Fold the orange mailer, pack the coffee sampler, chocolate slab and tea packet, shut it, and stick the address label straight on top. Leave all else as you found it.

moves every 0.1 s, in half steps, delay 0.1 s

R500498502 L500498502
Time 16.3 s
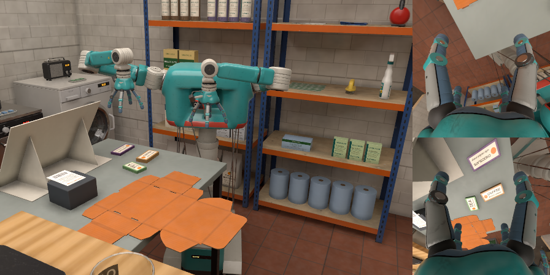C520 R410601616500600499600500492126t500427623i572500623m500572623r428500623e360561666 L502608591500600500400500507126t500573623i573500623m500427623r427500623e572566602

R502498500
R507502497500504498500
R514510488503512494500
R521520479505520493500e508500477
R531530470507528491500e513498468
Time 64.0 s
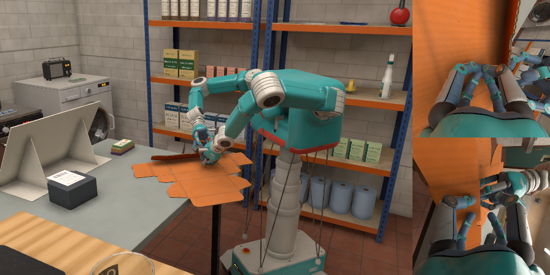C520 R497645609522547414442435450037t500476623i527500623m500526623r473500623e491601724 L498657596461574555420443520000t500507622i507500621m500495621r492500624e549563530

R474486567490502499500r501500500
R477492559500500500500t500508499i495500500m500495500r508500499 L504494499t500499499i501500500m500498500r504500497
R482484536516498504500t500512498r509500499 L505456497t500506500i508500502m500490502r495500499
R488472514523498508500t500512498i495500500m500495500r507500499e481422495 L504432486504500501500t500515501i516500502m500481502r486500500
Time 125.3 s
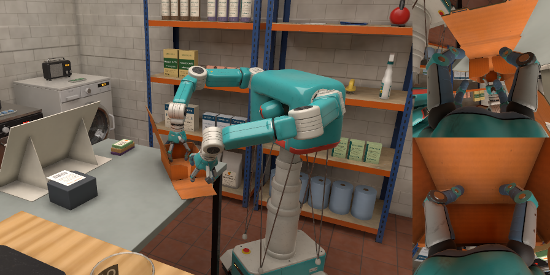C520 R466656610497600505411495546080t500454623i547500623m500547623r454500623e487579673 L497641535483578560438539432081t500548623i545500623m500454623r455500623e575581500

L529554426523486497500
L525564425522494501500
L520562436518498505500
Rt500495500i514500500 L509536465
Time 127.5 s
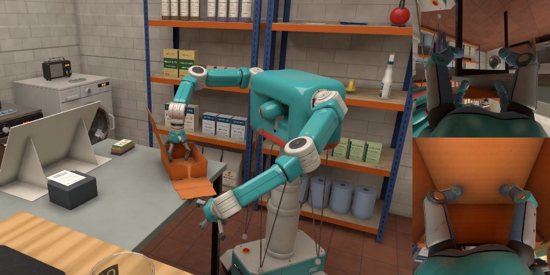C520 R466655610496600505411495545080t500453623i547500623m500547623r454500623e487579673 L503674520476562575446555437080t500547623i547500623m500453623r453500623e576609504

L485436522e505450481
Ri512500500 L485412508496500497500
Rt500495500 L482408509494500497500
L475412517492500497500
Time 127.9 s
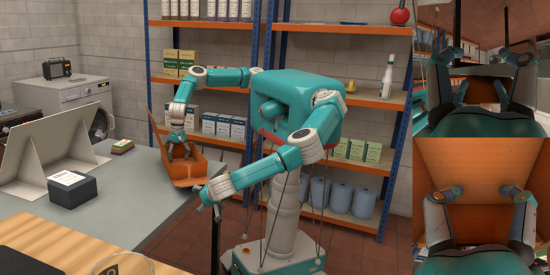C520 R466655610496600505411494546081t500453623i547500623m500547623r454500623e487579673 L500661525476563574446555436080t500547623i547500623m500453623r454500623e577600501

L472416526492500497500
L468422538490500497500
L465428547488500496500
Rt500496501 L465458559490500497500
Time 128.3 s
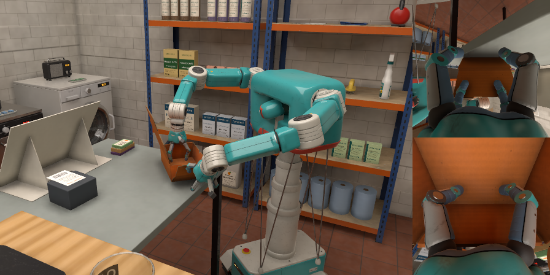C520 R466656610497600505411495546081t500453623i547500623m500547623r454500623e487579673 L494643531478569569448551432080t500547623i547500623m500453623r454500623e575588500

L466492568
L470516568
L470518564
L472506565
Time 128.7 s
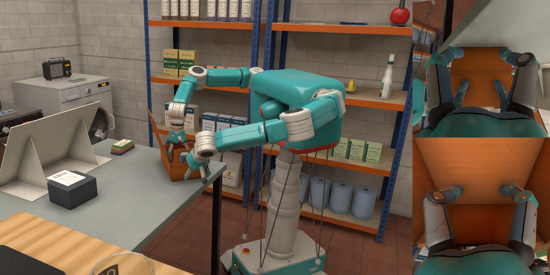C520 R466656610497600505411495546080t500453623i547500623m500547623r454500623e487579673 L488642546478571567448550431079t500547623i547500623m500454623r454500623e569584504

L474492565498500500500
L478486563486500496500
L481492562473500490500m500497501
Rt500497501i511500501 L486500542463500488500m500496501
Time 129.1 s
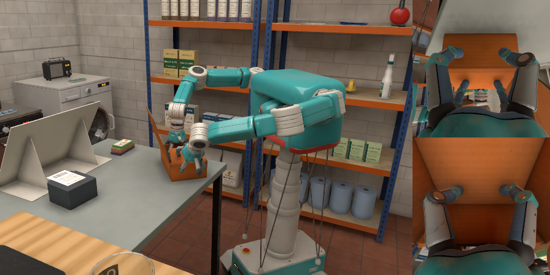C520 R466656610497600505411495546080t500453623i547500623m500547623r454500623e487579673 L483640559480576562449546428078t500547623i547500623m500455622r454500623e562582509

L491506521461500488500
L495508509462500486500m500498501
L495508509462500486500m500500501r502500500
L495510509463500488500m500510500r510500500
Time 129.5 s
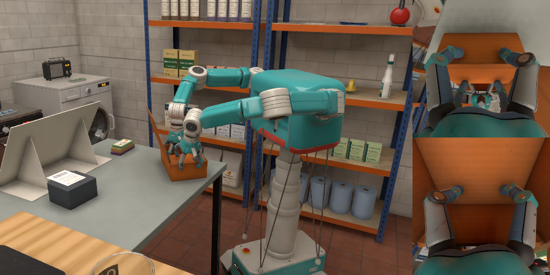C520 R466655610497600505411495546080t500453623i547500623m500547623r454500623e487579673 L482642563488591539452529417081t500547623i547500623m500452624r453500623e554572519

L495512507466500487500r512500500
L495516505472500484500m500511499r512500500
L498522502480500483500m500512499r512500500
Rt500498500 L498526500487502480500m500512500r512500500
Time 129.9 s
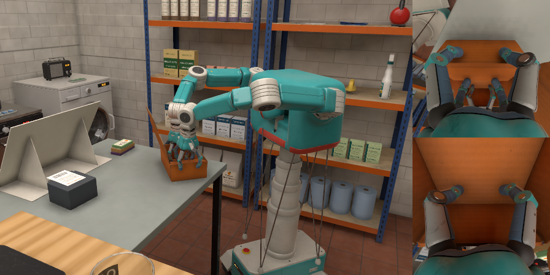C520 R466655610497600505411495546080t500453623i547500623m500547623r454500623e487579673 L481645564498599516455513412070t500547623i548500623m500464623r464500623e546568533

L498528498489502478500m500512500r512500500
L498526498491502482500m500512500r513500500
L501522496492502487500m500512500r513500500
Ri510500501 L501518494493500491500m500512500r514500499
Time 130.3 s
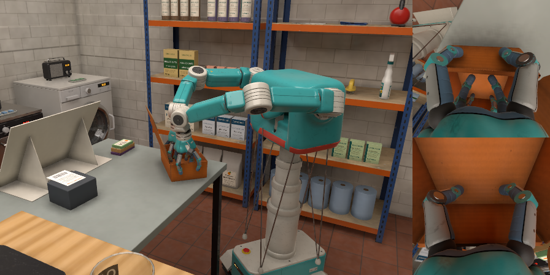C520 R466656610497600505411495546080t500453623i547500623m500547623r454500623e487579673 L481649564509599509455512412058t500547623i548500623m500476623r474500624e542573540

L501514492495500495500t500493500i490500500m500507497r509500496
Rt500498501 L501508492494500497500i490500499
L501506492494502497500m500501497
L501504492t500497499i495500499m500501498
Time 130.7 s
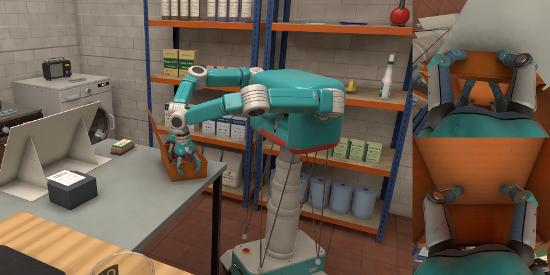C520 R466656610497600505411495546080t500453623i547500623m500547623r454500623e487579673 L482651563513599505455510411044t500541623i540500623m500484621r481500622e541575544

L501500492i495500500m500502499r504500498
L501498492t500497499i495500499m500504498r506500497
L499496492t500497500i495500500m500505498r507500497
Rt500499500 L499494492t500496500i495500499m500506497r507500497
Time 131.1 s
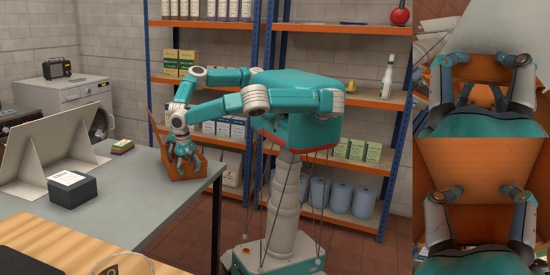C520 R466655610497600505411495546080t500453623i547500623m500547623r454500623e487579673 L482651562513599504455509411040t500538622i535500622m500485620r483500620e541575544

L499494492i495500500m500506497r507500497
L501494494t500497499i495500499m500507496r508500496
L501494494t500497499i494500498m500507496r508500495
Rt500499501 Lt500496499i493500498m500508496r509500495
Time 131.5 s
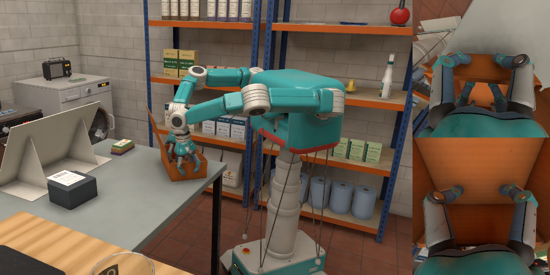C520 R466656610497600505411495546080t500453623i547500623m500547623r454500623e487579673 L482650561513599504454510412033t500534622i532500622m500487619r486500620e541574543

Ri509500501 Li492500498m500508496r509500495
R498500498500500500500 L498500498500500500500t500496499i491500497m500509495r509500495
Lt500496499i490500497m500510495r510500495
Ri505500500 Lt500495498i488500496m500510494r510500494
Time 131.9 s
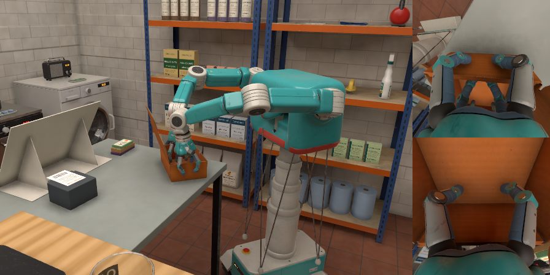C520 R466655609497600503411496546081t500452624i553500624m500547623r454500623e486579674 L482650561513599504454510412030t500533621i531500622m500489618r488500618e542574543

Rt500501499i496500499 Lt500494499i487500496m500511494r511500494
R502500502i494500499 Lt500493498i485500495m500512493r512500493
Ri501500499m500499500r501500500 Lt500492498i484500494m500513492r513500492
R505508507506500499500t500509499i491500500m500488499r511500499 L504496501t500491497i483500494m500514491r514500491
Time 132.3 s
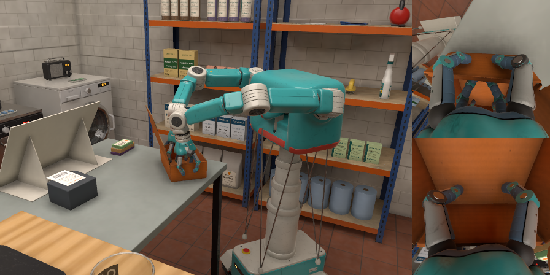C520 R466656609497600504411495546081t500453623i551500623m500547623r454500623e487579673 L482650561513599504454510412029t500532621i531500622m500489618r488500618e542574542

R509520509510500500500t500515498i481500499m500479497r520500497 L507492497500498498500i482500493m500515490r515500490
R511524510510500500500t500513499i481500499m500483498r516500498 L505490495t500490497i481500493m500516490r516500490
R510526512t500504500i483500500m500496500r504500500 L503492492t500489496i480500492m500516489r516500490
Rt500496501i487500500m500506501r494500501 L501492492t500488495i479500491m500517488r516500489
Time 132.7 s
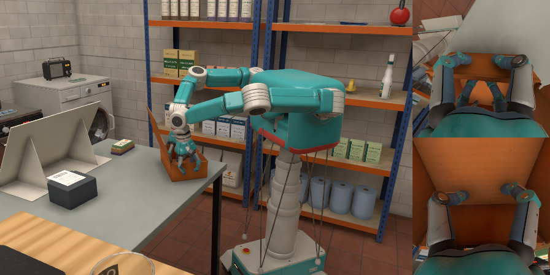C520 R467656609496600506411493546050t500466621i546500622m500529621r470500621e487579672 L483650561513599505455511412028t500532621i530500622m500491617r490500617e542573542

R504524513t500492502i493500501m500510502r490500502 Lt500487495i478500490r517500489
Rt500492502i498500501m500509501r491500501 L499496494t500486495i477500489m500518487r517500488
Rt500492502i500500502m500507501r493500501 L499500494t500486495i476500489r518500487
Rt500492501m500505500r495500500 L501502494t500486494i475500488m500519485r519500486
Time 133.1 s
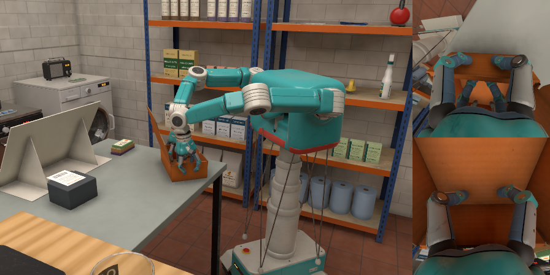C520 R467656610497600506411494546063t500463622i543500621m500539623r461500623e487579672 L483649561513599505455511411026t500530621i529500622m500491617r490500617e542573542

Ri501500501m500504500 Lt500485494i474500488m500520485r520500486
Rm500503500r497500500 Lt500484494i473500487m500521484r521500485
Lt500484493i472500486m500522483r522500484
Rt500493502i501500502m500502500 Lt500483493i472500485m500523482r522500483
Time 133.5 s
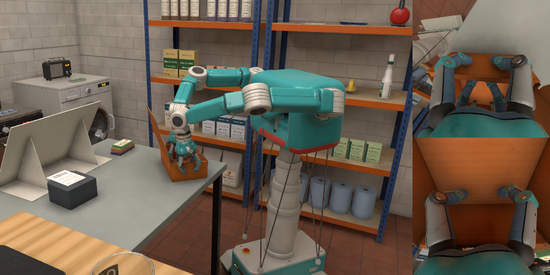C520 R467656610497600506411494546069t500461621i543500621m500543623r457500623e487579672 L483649561513599505455511411025t500530621i529500622m500491617r491500617e542573541

Lt500482492i471500484m500523481r523500482
Ri502500502r499500500 Lt500482492i470500483m500523481r523500481
Lm500522481
Lt500489495i477500487m500520483r520500484
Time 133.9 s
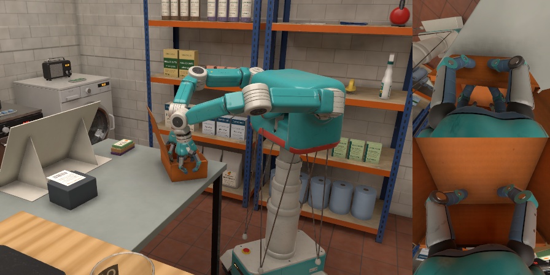C520 R467656610497600506411494546070t500461622i543500621m500545623r456500623e487579672 L483650560514599504455510411013t500521618i521500619m500495615r495500615e542574541

Lt500491496
Rm500501500 Lt500492496i479500488m500519484r518500485
Lt500497499i487500495m500508494r507500495
L497500504t500505503i501500502m500487505r487500505
Lt500510505i510500504m500475508r475500508
L497502506t500511505i512500504m500476507r476500508
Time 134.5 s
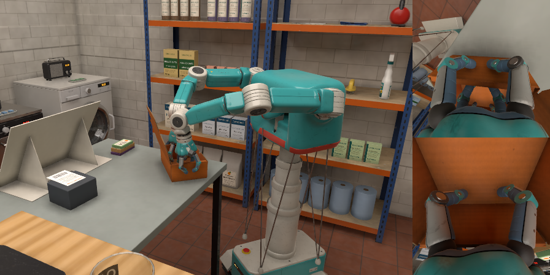C520 R467656610497600506411494546071t500461622i543500621m500545623r455500623e487579672 L483650559514599504455510411016t500522619i521500619m500493616r493500615e542574541

L499502504500498500500t500506502i511500503
L500502500i505500501
Li501500500
L500500500i499500500
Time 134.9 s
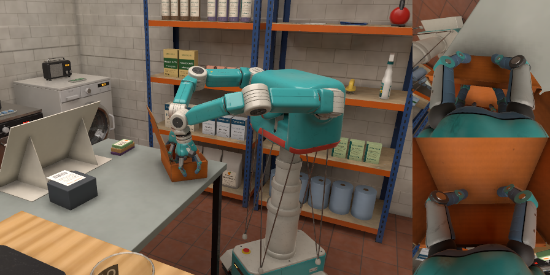C520 R467656610497600506411494546071t500461622i543500621m500545623r455500623e487579672 L483651560514599504456510411049t500532623i533500623m500470623r470500623e542574541

L500500500r499500500
L500500500t500495500i494500500m500505500r506500500
Lt500489500i488500500m500511500r512500500
L500498500t500489500i488500500m500511500r513500500
L500496498t500488500i487500500m500512500r513500500
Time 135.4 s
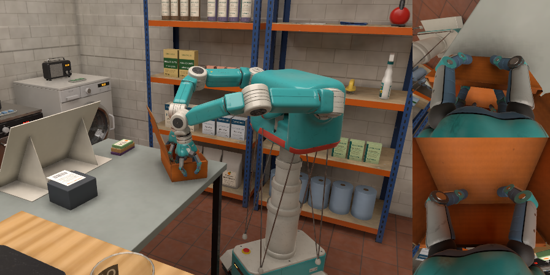C520 R467656610497600506411494546071t500461622i543500621m500545623r455500623e487579672 L483651560514599504456510411041t500527623i528500623m500473623r473500624e542574541

Lt500502500i500500499m500510500r506500499
L498496502m500505500r506500499
L498494502t500497499i494500498m500502499
Lt500480492i474500488m500518488r520500488
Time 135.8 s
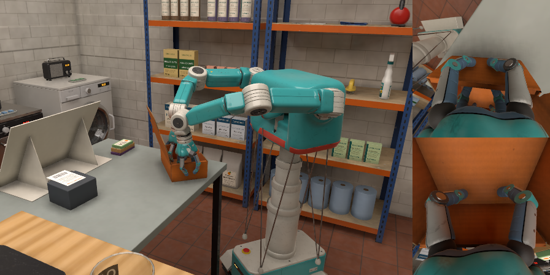C520 R467656610497600506411494546071t500461622i543500621m500545623r455500623e487579672 L484651559514599504456510411026t500524624i523500623m500485623r484500623e542574541

L500496500t500472486i463500478m500529479r530500478
L500496502t500475485i465500475m500527479r528500477
L498492502t500475483i464500471m500527477r530500474
Lt500473481i462500467m500530473r532500470
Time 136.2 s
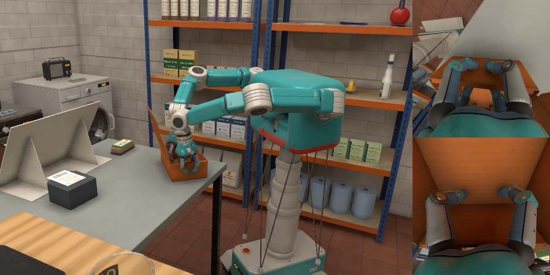C520 R467656610497600506411494546071t500461622i543500621m500545623r455500623e487579672 L484650559514599504456510411011t500516622i516500622m500491619r491500620e542573540

L498492502t500473480i461500466m500531472r533500469
L500492500
L500492500
L500492498
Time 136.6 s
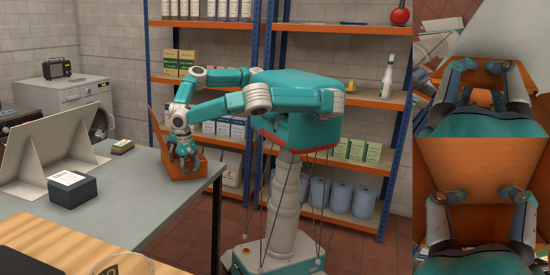C520 R467656610497600506411495546071t500461622i543500621m500545623r455500623e487579672 L484650559514599504456510411011t500515622i516500622m500491619r491500620e543573540

hold
hold
L498498498
L498500498
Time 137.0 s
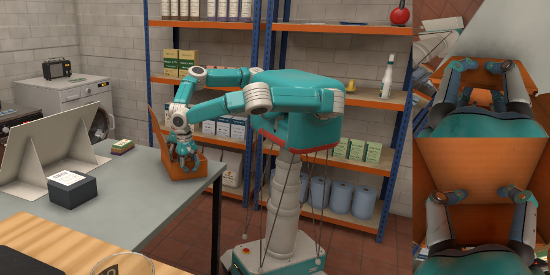C520 R467656610497600506411495546071t500461622i543500621m500545623r455500623e487579673 L484649559514599505456510411010t500515622i516500622m500491619r491500620e543573540

L500502498
hold
hold
R505478505
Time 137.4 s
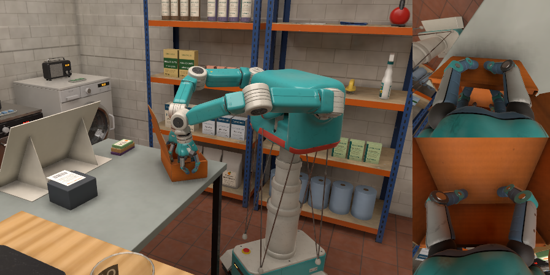C520 R467656610497600506411495546071t500461622i543500621m500545623r455500623e487579672 L484650559514599505456510411010t500515622i516500622m500491619r491500620e543573540

R506430501t500488502i507500502m500505501r494500501
R507392491504498501500t500478501i519500501m500519500r481500500e509436497 Lt500474481m500530473
R518390489502492500500t500470498i530500497m500530497r469500497
R547422483498476498500t500474495i528500495m500528495r472500495 Lt500476483i463499469m500528476r530499472
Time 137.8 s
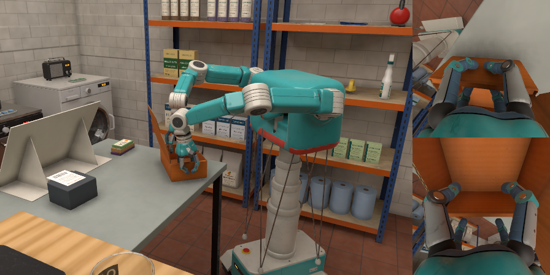C520 R468641609497600509411494544101t500442624i557500624m500556624r444500624e487572673 L484650558514599505456510411011t500515622i516500622m500491619r491500620e543573540

R574458479497458495500t500485495 Lt500481489i470499478m500522484r524499481
R588480477497450495500t500493497 Lt500482489i470499479m500521485r524499482
R591488475496448497500 Li470499479
R591490475495448495500 Li470499479
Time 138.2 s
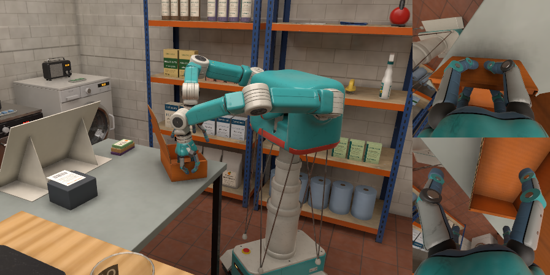C520 R484632604497600506401496515126t500421619i579500619m500579619r421500619e489565672 L484650559514599505456510411011t500516622i516500622m500491619r491500620e543573540

R591492471495448495500e510492475
R589494457497452495500
R586498440496458497500
R570506422498472498500
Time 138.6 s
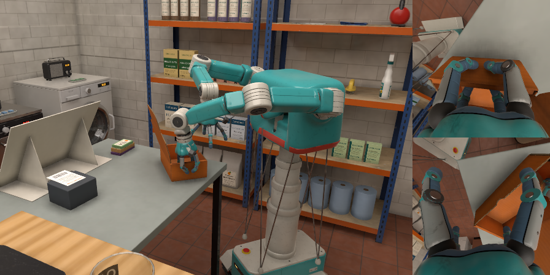C520 R503631595498600502402499478126t500420619i579500619m500579619r421500619e491563666 L484650559514599504456510411011t500516622i516500622m500491619r491500620e543573540

R554510407498486498500
R543512399
R537510402e566522411
R523506439498500502500
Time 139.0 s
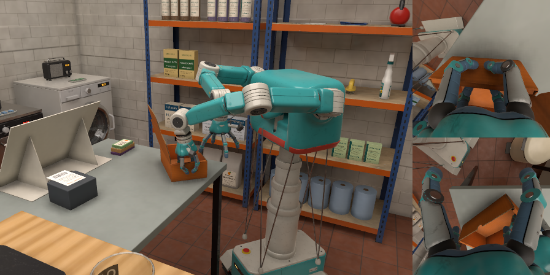C520 R514634573500600501405500469126t500420619i579500619m500579619r421500619e504570643 L484650559514599504456510411011t500516622i516500622m500491619r491500620e543573540

hold
Li470499479m499521485r524499482
R498498502 Li470499479m499521485r524499482
R500498500500500500500 Li470499478m499521485r524499481
